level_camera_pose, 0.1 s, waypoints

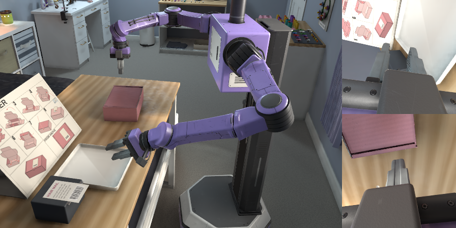R -252 600 1477, -1 99 -14, -100 0 5, 0. L -193 638 845, -89 43 16, 42 90 -6, 32. Base. Camera 750, 0 50 87, 100 -1 0
R437650619499599486400500505000 L452659461411543516542590494032 B500500500

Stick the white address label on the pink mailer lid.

R437650619498599485400499505000 L451660459410541515541591494032
